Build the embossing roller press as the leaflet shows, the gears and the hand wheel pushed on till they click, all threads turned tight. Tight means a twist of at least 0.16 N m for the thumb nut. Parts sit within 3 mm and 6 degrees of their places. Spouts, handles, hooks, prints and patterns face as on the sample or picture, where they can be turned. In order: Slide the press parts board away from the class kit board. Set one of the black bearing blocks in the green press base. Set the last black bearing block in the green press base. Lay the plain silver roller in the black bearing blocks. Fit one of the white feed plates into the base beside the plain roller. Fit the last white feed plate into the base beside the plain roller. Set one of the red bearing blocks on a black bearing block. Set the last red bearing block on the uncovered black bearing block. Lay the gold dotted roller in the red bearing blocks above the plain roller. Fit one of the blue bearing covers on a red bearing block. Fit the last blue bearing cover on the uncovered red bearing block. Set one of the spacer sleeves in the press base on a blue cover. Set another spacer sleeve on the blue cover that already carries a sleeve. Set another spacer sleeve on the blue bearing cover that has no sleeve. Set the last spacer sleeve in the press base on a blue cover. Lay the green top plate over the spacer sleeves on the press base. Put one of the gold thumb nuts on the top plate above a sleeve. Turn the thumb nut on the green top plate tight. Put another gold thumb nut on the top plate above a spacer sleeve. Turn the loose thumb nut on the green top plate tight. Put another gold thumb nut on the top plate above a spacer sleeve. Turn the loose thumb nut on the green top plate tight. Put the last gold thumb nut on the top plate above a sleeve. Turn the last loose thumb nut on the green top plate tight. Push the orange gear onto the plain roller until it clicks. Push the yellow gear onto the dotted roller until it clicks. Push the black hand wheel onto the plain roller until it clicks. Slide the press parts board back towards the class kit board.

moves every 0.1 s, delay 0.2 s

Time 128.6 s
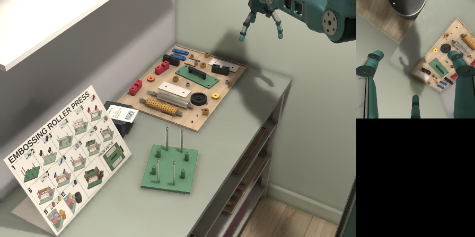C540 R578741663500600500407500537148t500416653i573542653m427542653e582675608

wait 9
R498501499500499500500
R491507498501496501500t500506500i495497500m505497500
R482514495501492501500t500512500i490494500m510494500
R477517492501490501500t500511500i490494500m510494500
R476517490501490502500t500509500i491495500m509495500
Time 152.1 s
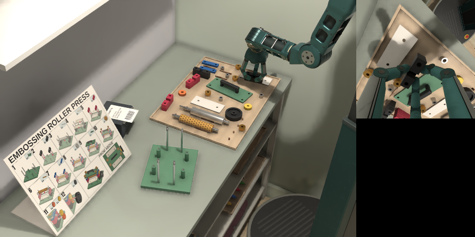C540 R582807683500600500466500406024t500476652i516509650m484509650e622737620

hold
R496487501500501501500
R490475500500503504500
R473474498500508511500
R456481495499513517500
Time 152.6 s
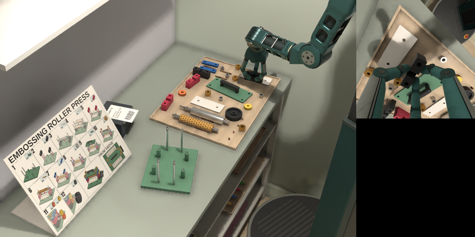C540 R582805683500600500465500406024t500476652i516509650m484509650e622737620

R445483494498516521500
R442483493496518522500
R442482492495519523500
R444481491494519523500
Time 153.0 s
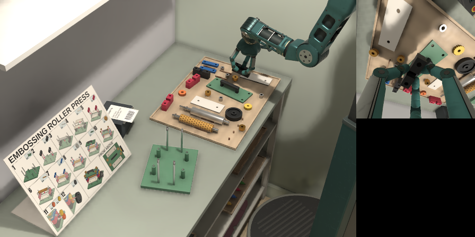C540 R565796681478598501452490413024t500476652i516509650m484509650e619736621

R445478490493520522500
R445476489492522521500
R446475488490523521500
R447474486488524521500
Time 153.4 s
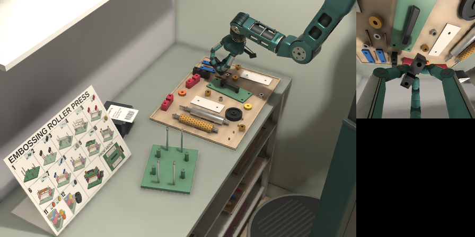C540 R541788677448586503437464431024t500476652i516509650m484509650e612734623

R449474484486524519500
R452473483484525518500
R456474482483526516500
R460476480482526514500
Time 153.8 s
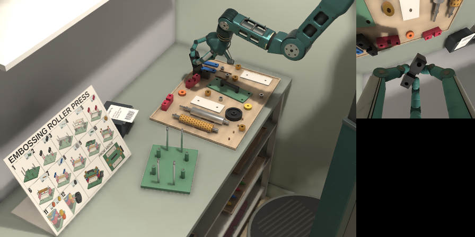C540 R520778672430571510432439458024t500476652i516509650m484509650e604731624

R464478477480526512500
R468479474479526510500
R472482471478526507500
R476484468477526505500
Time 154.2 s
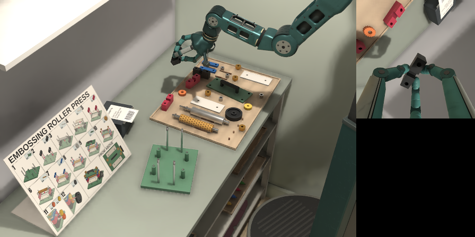C540 R502768663422559522440420501024t500476652i516509650m484509650e595726623

R480486465477526503500
R484488461476526500500
R489490456476525497500
R492489452476524494500
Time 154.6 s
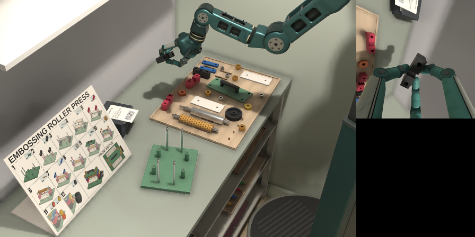C540 R490760649429562533459425552024t500476652i516509650m484509650e587722620

R497490447476523491500
R501489444476523489500
R506489442477522487500
R510487442479520485500
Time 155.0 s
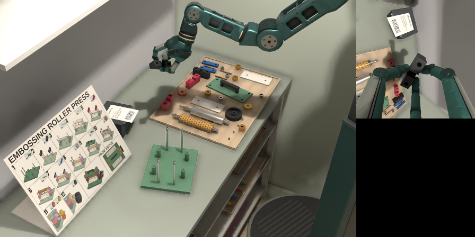C540 R487756628447579531478452585024t500476652i516509650m484509650e578716615

R514486443481518484500
R516485445483516483500
R517485451485513484500
R515486459488510486500
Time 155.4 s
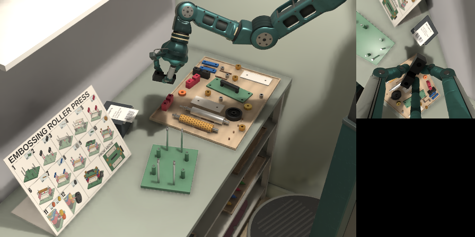C540 R492751604473595517499482598024t500476652i516509650m484509650e572710608

R513488468491508488500
R510490476494506491500t500509496i496497498m505496498
R506494487496503495500
hold
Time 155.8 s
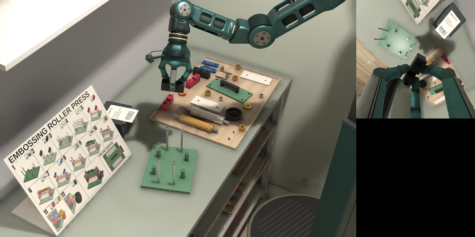C540 R499746587493600504511497599024t500476652i516509650m484509650e568706603

hold
hold
hold
Rm504496498
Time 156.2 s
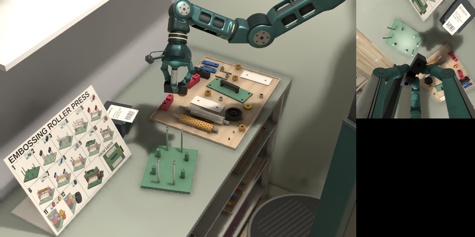C540 R501744582500600500515500599024t500476652i516509650m484509650e567705602

R500503500i496497499m504496498e500503500
R500509500i496497499m504496498e500510500
R501516500i496497498m504496497e500517500
R500522500i496496498m504496498e500521500
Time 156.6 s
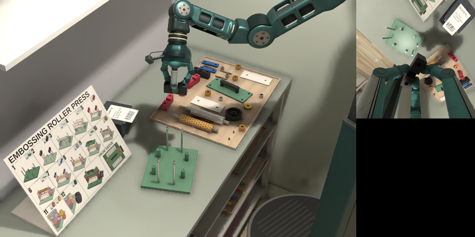C540 R501745582500600500515500599024t500476652i516509650m484509650e567705602

R500526500i496496498m504496498e501523500
R500526500i496497498m504496498e501523500
R501523500i496497498m505496498e500522500
R501521500i496496498m505496498e500521500
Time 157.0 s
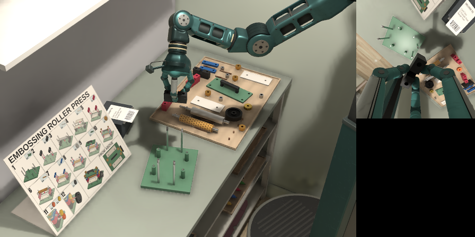C540 R501755582500600500515500599024t500476652i516509650m484509650e568713602

R500519500i496496498m504496498e500520500
R500519500i496496498m504496498e500520500
R500520500i496496498m504496498e500521500
R500520500i496496498m504496498e500521500
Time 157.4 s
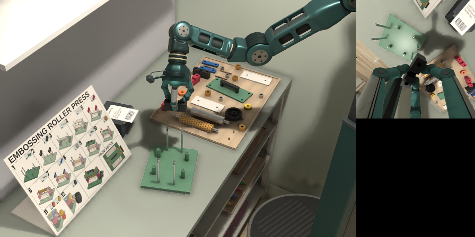C540 R501764582500600500515500599024t500476652i516509650m484509650e568722602

R500520500i496496498m504496498e500521500
R500520500i496496498m504496498e500521500
R501521500i496496498m504496498e500522500
R501520500i496496498m504495498e500522500
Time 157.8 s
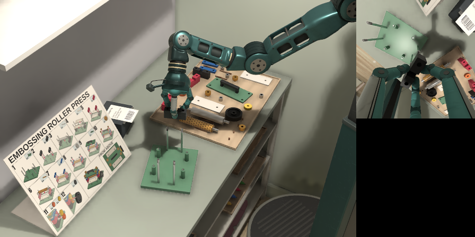C540 R501772582500600500515500599024t500476652i516509650m484509650e568731602

R500517500i496496498m504495498e499521500
R500511500i496496498m505495497e498515500
Ri496496498m505495497
Ri496496498m504495497
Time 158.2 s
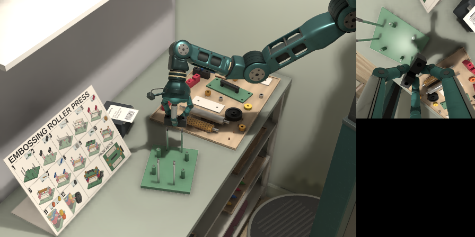C540 R501781582500600500515500599024t500476652i516509650m484509650e568740602

Ri496496498m504496498
Ri496496498m504496498
Rt500509497i496496498m504495498
R500501501i496496498m504495498
R499503501499501501500i496496498m504495497
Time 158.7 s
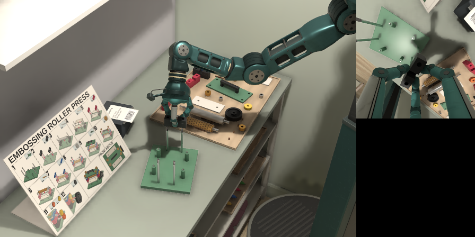C540 R501781582500600500515500599024t500476652i516509650m484509650e567742602

R499504502497501502500i496496497m504495497
R499505502497501502500i496496497m504495497
R499506502i496496498m504495498
R500506500499500500500
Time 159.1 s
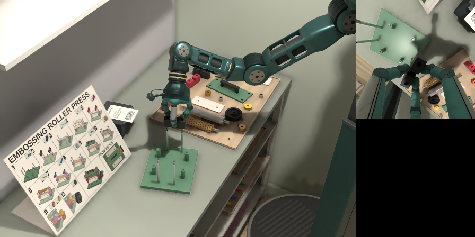C540 R501782582498600497516503599024t500476652i516509650m484509650e568743603

R500506500
R500506500
R500505500
hold
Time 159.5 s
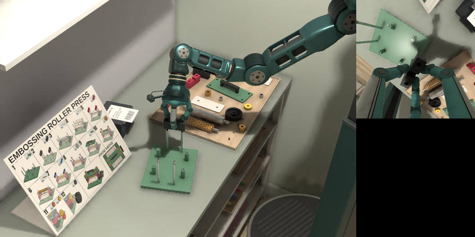C540 R501785582498600496516504599024t500476652i516509650m484509650e569744604

R500501500
hold
hold
R501512500
R501525500
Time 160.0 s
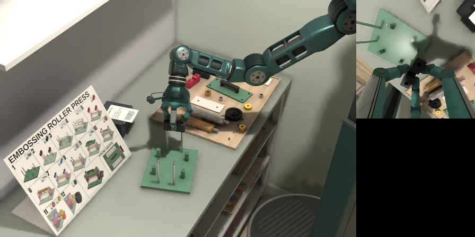C540 R501786582498600496516504599024t500476652i516509650m484509650e569744604

R501535500
R500536500
R500537500
R500535500
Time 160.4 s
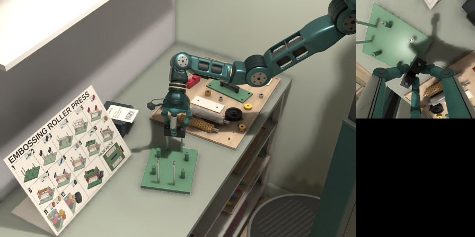C540 R501795582498600496516504599024t500476652i516509650m484509650e570745604

R500530500
R500523500
R500513501t500506498i498499499m502499499
Rt500501499i503502501m497502501
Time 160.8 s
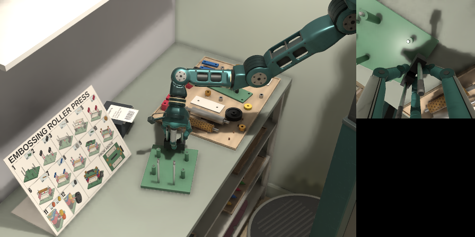C540 R501810582498600496516504599024t500476652i516509650m484509650e570745604

Rt500498500i507504502m493504502
Rt500497500i507504502m493504502
Ri506504502m493504502
Ri503501501m497502501
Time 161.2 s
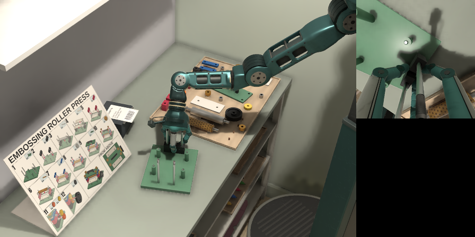C540 R501813582498600496516504599028t500475652i518511651m482511651e570745604

Rm499500500
hold
hold
R500486500
R500472499
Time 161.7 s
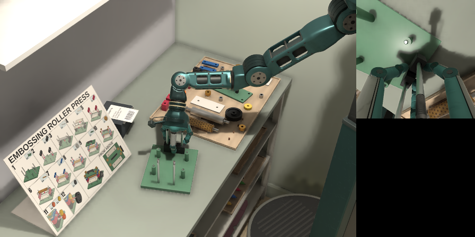C540 R501813582498600496516504599038t500473652i524514653m476514652e570745604

R500463500t500501500
R500461500
R500460500
R500460500t500497500i502501500m498501500
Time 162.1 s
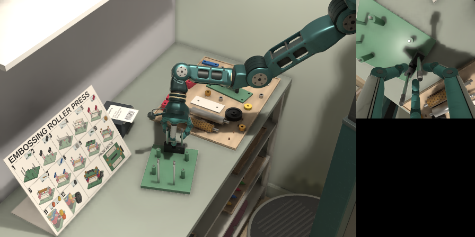C540 R501801582498600496516504599038t500473652i524514653m476514652e571746604

R499461503500501500500t500496500i503502500m497502500
R498464509500503499500t500496500
R495477527500509499500
R492491545500515499500
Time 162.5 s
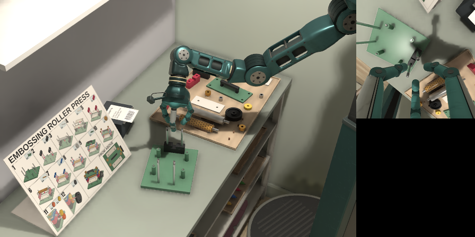C540 R501787583497600496517504599041t500471652i525514653m475514652e569744604

R492502557500519499500
R494506560500520499500
R498508560500520499500
R501509559500520499500
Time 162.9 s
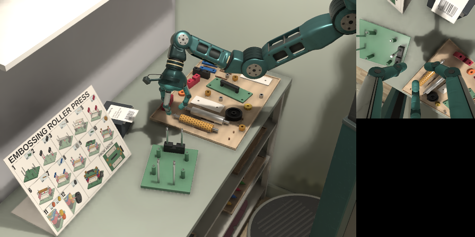C540 R497782602498600496538504592045t500469653i527515653m473515652e568742612

R504510559500519499500
R505511559501519499500
R508511558501519499500
R511511558501518500500
